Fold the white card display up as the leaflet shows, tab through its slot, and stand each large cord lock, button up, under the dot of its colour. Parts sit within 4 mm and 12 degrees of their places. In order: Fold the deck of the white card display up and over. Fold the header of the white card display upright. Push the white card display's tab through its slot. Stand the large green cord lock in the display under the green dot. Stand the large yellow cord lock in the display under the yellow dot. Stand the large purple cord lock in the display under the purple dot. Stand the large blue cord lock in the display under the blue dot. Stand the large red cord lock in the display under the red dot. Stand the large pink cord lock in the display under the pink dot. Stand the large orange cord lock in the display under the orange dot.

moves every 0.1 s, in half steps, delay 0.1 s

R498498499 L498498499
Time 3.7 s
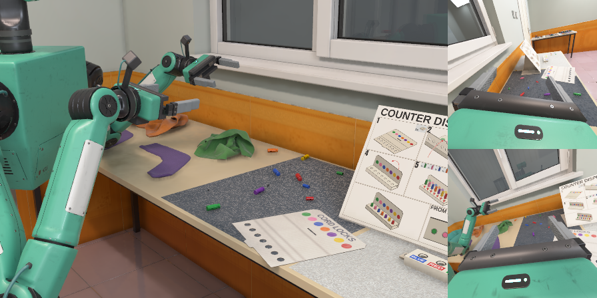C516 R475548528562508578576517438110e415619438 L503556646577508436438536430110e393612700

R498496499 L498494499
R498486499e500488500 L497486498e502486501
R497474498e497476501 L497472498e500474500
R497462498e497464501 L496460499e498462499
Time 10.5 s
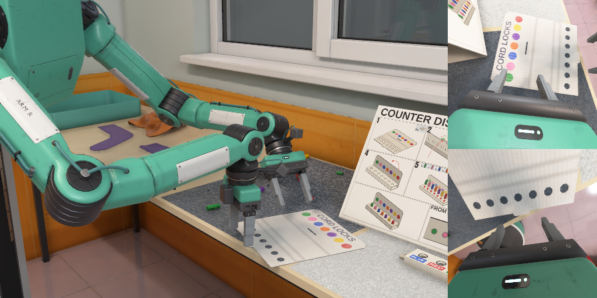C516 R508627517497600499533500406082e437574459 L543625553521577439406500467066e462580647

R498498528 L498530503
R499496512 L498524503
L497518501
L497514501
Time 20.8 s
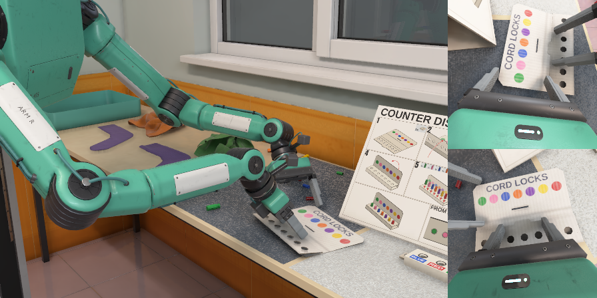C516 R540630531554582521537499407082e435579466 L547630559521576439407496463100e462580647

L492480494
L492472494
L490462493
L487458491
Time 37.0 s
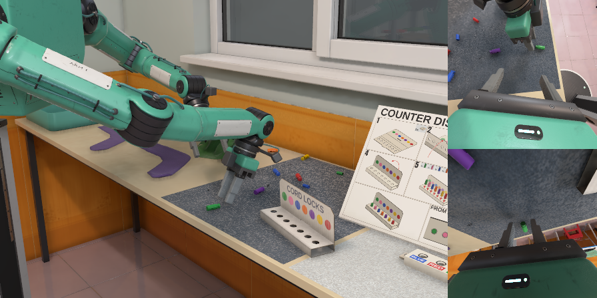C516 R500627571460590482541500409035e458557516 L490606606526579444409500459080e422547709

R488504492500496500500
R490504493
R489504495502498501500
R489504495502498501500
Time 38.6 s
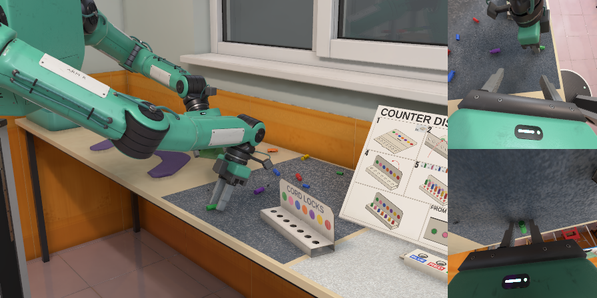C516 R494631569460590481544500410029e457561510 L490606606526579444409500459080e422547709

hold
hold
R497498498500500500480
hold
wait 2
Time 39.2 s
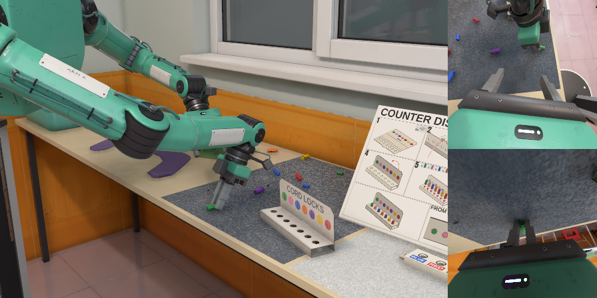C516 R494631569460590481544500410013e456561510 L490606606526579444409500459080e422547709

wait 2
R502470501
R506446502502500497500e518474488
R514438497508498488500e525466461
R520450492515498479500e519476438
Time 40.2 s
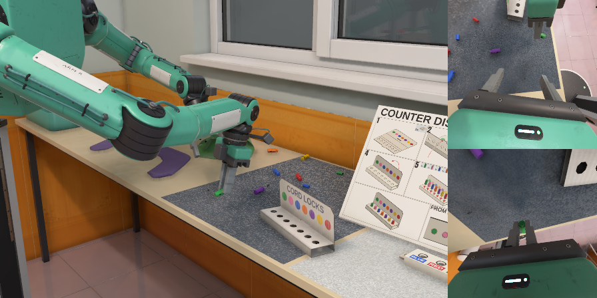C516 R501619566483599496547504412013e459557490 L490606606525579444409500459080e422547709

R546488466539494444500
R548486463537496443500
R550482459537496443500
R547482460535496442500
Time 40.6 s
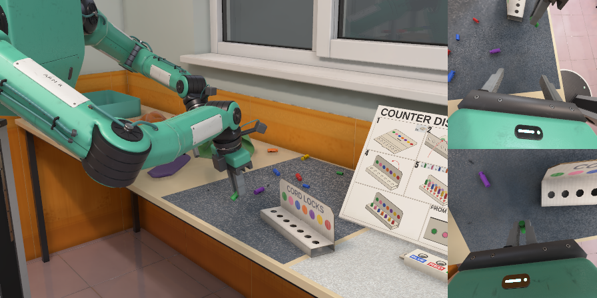C516 R510617559523595522553507415013e451561466 L490606606526579444409500459080e422546709

R543480462534496441500e425544429
R541480465534498441500e414558448
R538480470533498442500e413564467
R534486475529498447500e414572491
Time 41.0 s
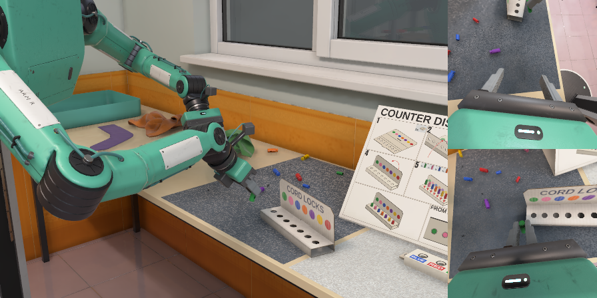C516 R520614551557570544557504418013e436569451 L490606605525579444409500459080e422546709

R530504489519500462500e436566522
R529522503510502478500e462554542
R529530515e486540551
R525530517e496528548
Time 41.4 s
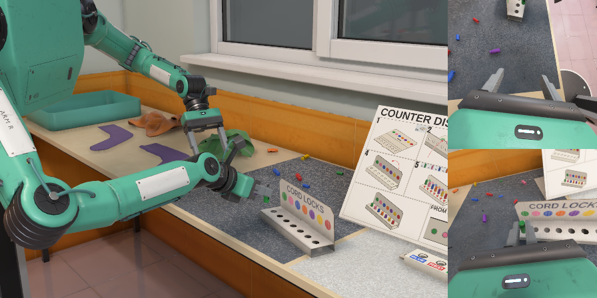C516 R527614549572544553559500419013e423582453 L490606605526579444409500459080e422546710

R514520512e500514532
Re501504513
hold
hold
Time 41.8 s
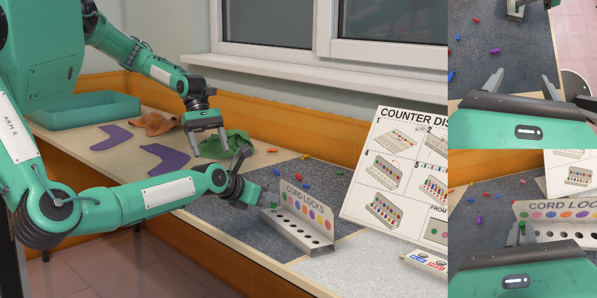C516 R530618552573544553559499419013e422586460 L490606606526579444409500459080e422546709

hold
hold
R498502499504500498500
R498504499e490512508
R497508498e488514511
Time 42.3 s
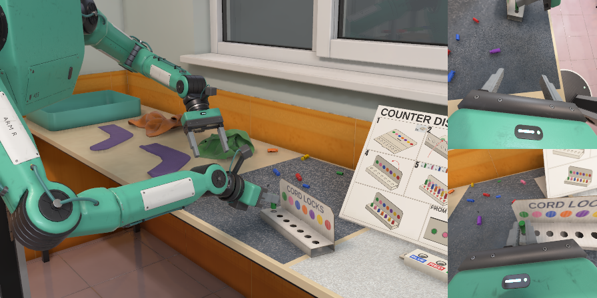C516 R530619551573543553559500419013e422586460 L490606606526579444409500459080e422546709

R498508499501500498500e491512513
R498508499e492508512
R498508499e494508513
R498508499e495508511
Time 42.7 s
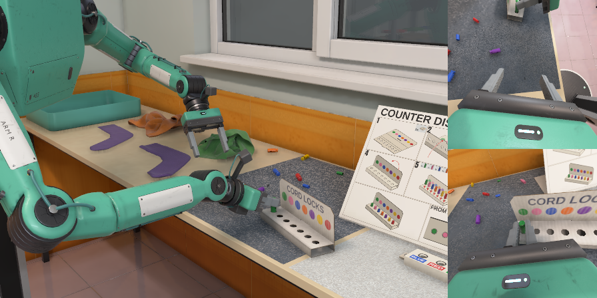C516 R530621551573542554559500419013e419589462 L490606606526579444409500459080e422546709

R498508499e495508511
R498508499e495508511
R498508499e494508513
R498508499e494508513
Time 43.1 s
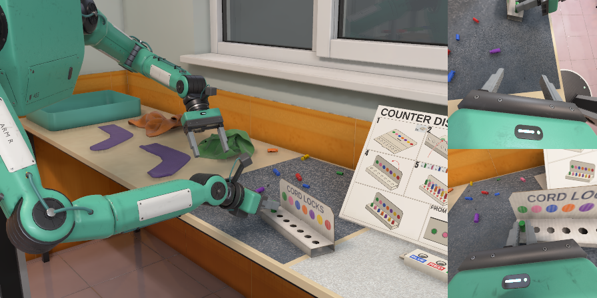C516 R530623551573542554559500419013e418590464 L490606606526579444409500459080e422546709

R498506499500500500510e495508511
R496504499500500500508
hold
hold
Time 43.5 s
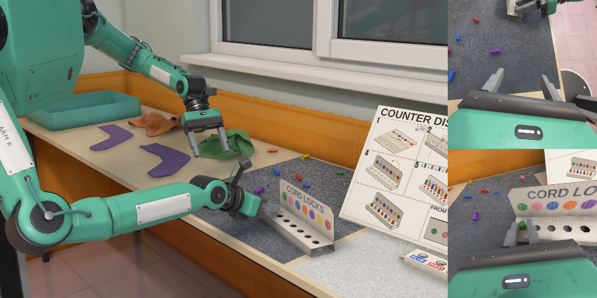C516 R530625552573542554559500419021e416592466 L490606606525579444409500459080e422547709

R499498497
hold
hold
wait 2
R485482490e485504494 L515500513511506495500
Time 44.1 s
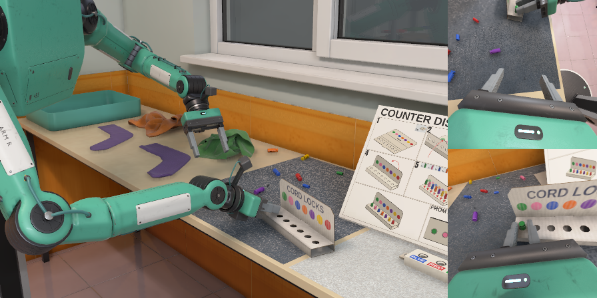C516 R530625551573542554559500419021e416592466 L490606606526579444409500459080e422547709

R470466480e467510487 L535504527525512488497
R463458472e464508478 L558508543540518484500
R462460471499500502500 L572510554549522483491
R457468463497500505500 L587510565553526483500
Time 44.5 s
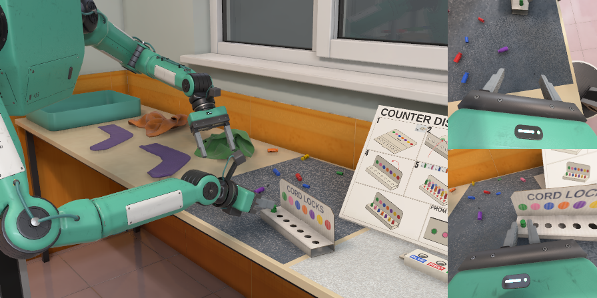C516 R526619548573542554559500419021e411594463 L497608611527585454406513468077e426548708

R447474454494500508506 L593510569552526485488
R433480439489500512500 L593510569550526488500
R420482425487500515517 L592510571550526491494
R413484418487498518500e455462410 L592508571548526494500
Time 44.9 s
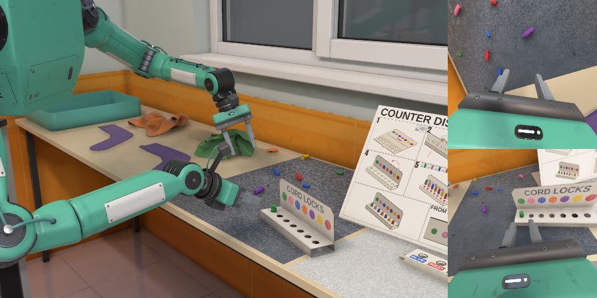C516 R515614539571549551559500419027e403592453 L516611625531593481405530494056e436552702

R412486417489498516508e453454409 L592508571548524497500
R414486416490500515500e448450413 L592508571549524500500
R413486415490500515500 L593506569550526501500
R412484417489500516500 L590504570553528505500
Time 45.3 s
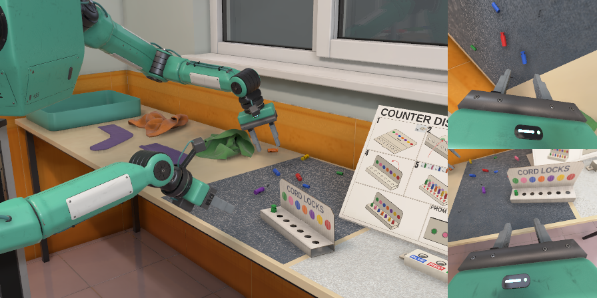C516 R497611522564561547559500419049e391584436 L536613639532594507407530523050e448554694

R412484417487500515500 L589506569555528509500
R413486418486500517500 L579508562554526510500
R418486422487498518500 L566512553548522511500
R431488435489498516500 L544524538533516508500e538500458
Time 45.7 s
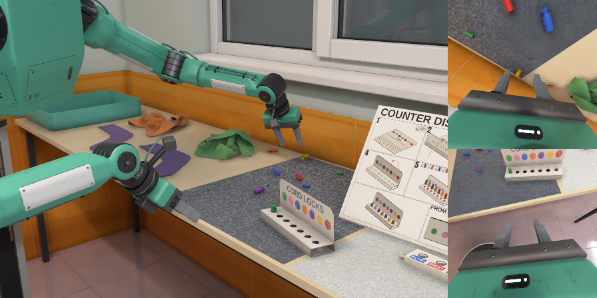C516 R479608505557571541559499419049e379571420 L555615653531588535413511549050e460554683

R448492452491500513500 L525538524517508504500e522506472
R472496473 L510548517e509514480
L506544509501502498500
L501526506
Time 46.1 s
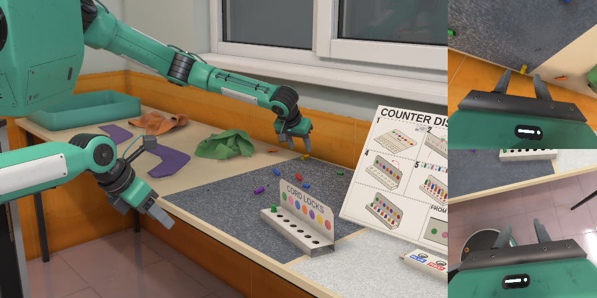C516 R468606495550579536559500419049e373559412 L562622659531583546417499556050e466555677

L499510502
hold
hold
hold
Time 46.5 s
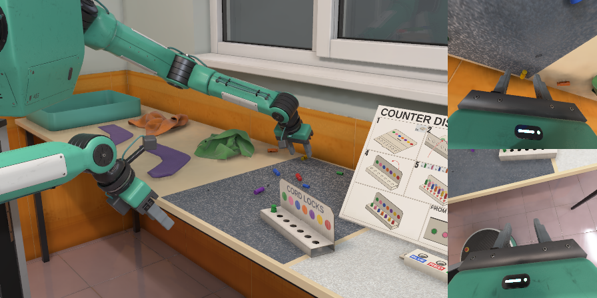C516 R468606495550579536559500419049e372559412 L562626660532583546418500557050e465556676

hold
hold
R499500502 L497496501
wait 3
L499496502505512506500
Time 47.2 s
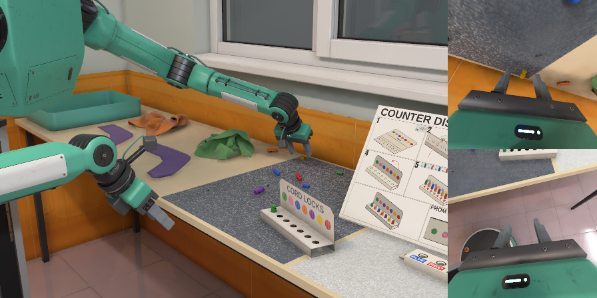C516 R468606495550579536559500419049e373559412 L562626660532583546418500557050e465556676

L499496502513526514500
L501494503517540521500
L499492504522550528500
L501490506526554530500
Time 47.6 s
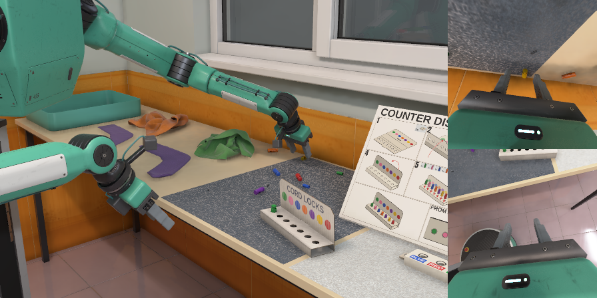C516 R468606495550579536559500419049e373559412 L562626660532582547432486572050e466555676

L499492504526556530500
L499492504526556530500e508476506
L501490506527556531500
L501490506526556533500
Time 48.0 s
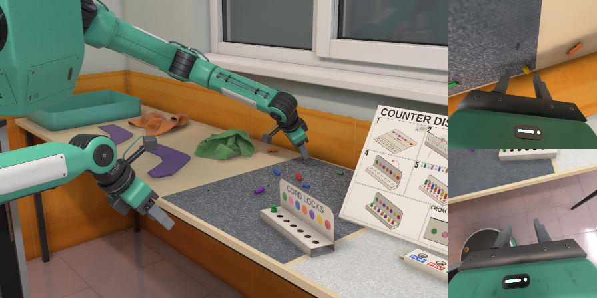C516 R468606495550579536559500419049e373559412 L563624661534580549471460587050e467551678

L500490507526556533500
L500488507527554531500
L501488506529554532500
L501490506528554534500
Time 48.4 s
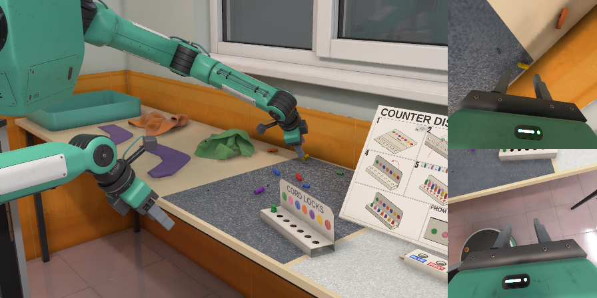C516 R468606495550579536559500419049e373559412 L563623663536579550517442580050e468546679

L501490506528554534500
L500490507529554532500e511478502
L500488507529554532500
L500488507531554533500
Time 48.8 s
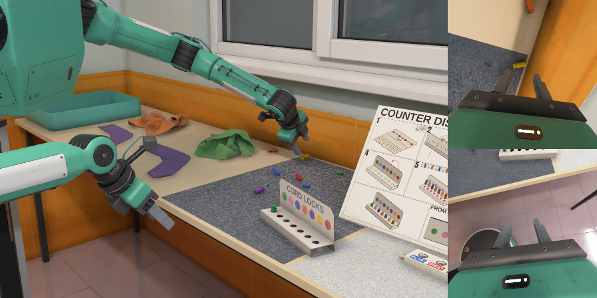C516 R468606495550579536559500419049e373559412 L564621664538577551558437552050e470542680

L501488506529554535500
L501490506529552535500
L501490506529552535500
L499490504531552533500
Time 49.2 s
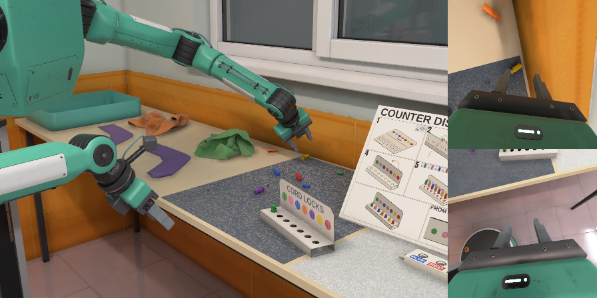C516 R468606495550579536559500419049e373559412 L564619665539575553585448511050e471538681

L499490504531552533500
L499490504531552536500e509478497
L501492506531550536500e512478494
L501492506532550534500
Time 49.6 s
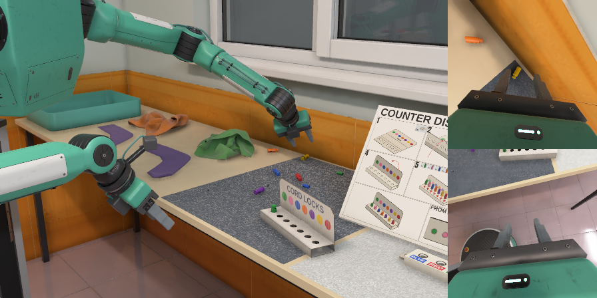C516 R468606495550579536559500419049e373559412 L565618666541574554591473468050e472535681

L499498504529548532500
L503514507522534525500
L506534512513520514500
L508546510
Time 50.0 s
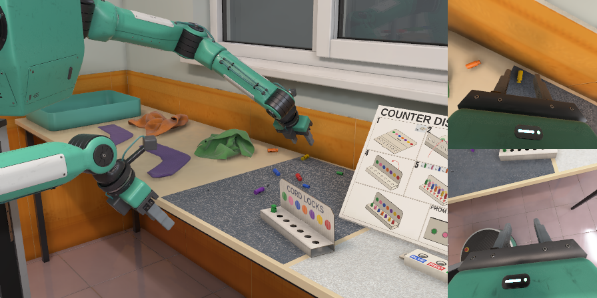C516 R468606495550579536559500419049e373559412 L565620668542572555581498441050e474532681

L506544512502502501500
L503526507
hold
hold
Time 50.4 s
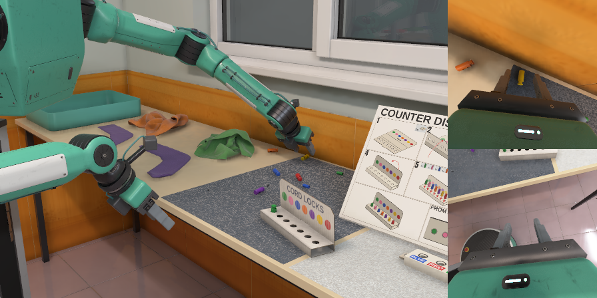C516 R468606495550579536559500419049e373559412 L567627669542572555579500439050e475537677

hold
hold
L498490499493490493500
L498482499485478483500
L496474499477464474500
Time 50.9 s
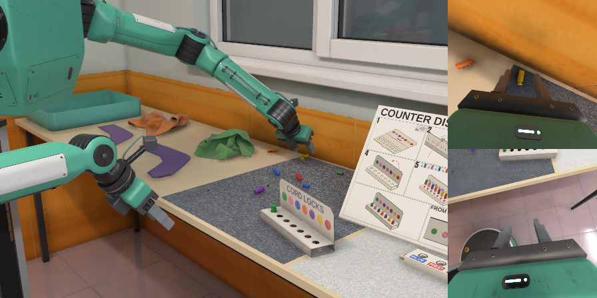C516 R468606495550579536559500419049e373559412 L567626669542572555582495443050e475536677

L494470498473456469500
L497468498469452467500
L497470498468450466500e493496510
L495472497468448466500e494496508
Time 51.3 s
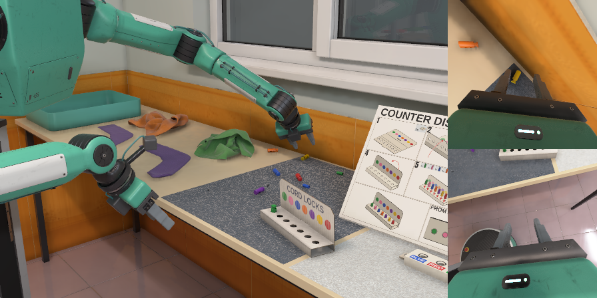C516 R468606495550579536559500419049e373559412 L566620669541574553591468474050e472536680

L495474497469450464500
L495478497469448464500
L494480498469448467500
L496482495469448467500
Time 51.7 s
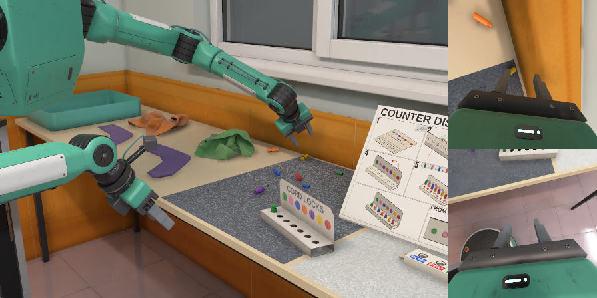C516 R468606495550579536559500419049e373559412 L566616668540576552582445518050e470536683

L493484495469448467500
L493484495469448467500
L495486497471448468500
L495490497471446468500e499508497
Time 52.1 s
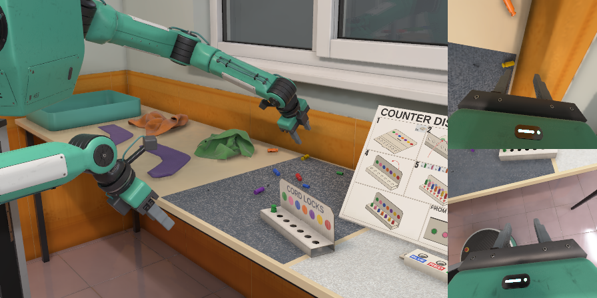C516 R468606495550579536559500419049e373559412 L565613668539578550553437557050e468538684

L495492497471446468500
L495492497471446468500
L493496495471446468500
L493498495471446468500
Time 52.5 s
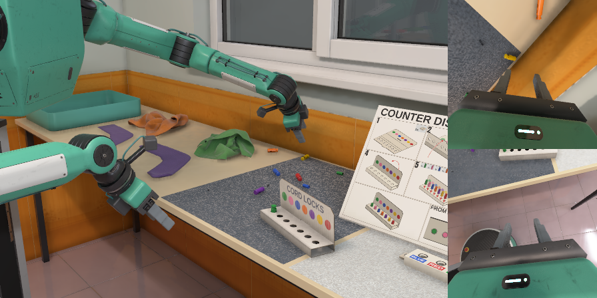C516 R468606495550579536559500419049e373559412 L564611667537579548512444582050e467540685

L495502497471446468500
L495502497471446468500
L495506497472444471500e497516493
L495510497472444471500
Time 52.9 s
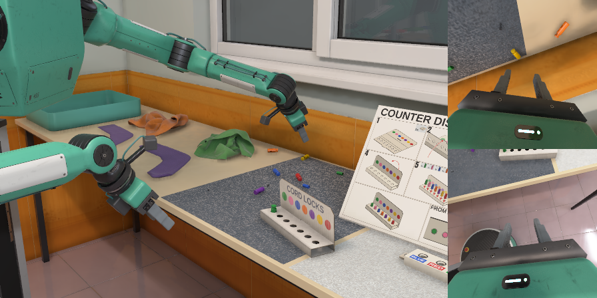C516 R468606495550579536559500419049e373559412 L564612666536581546467465588050e465544685

L498514496473444469500
L497520498474446470500
L496526499477450474500
L499536502483466483500
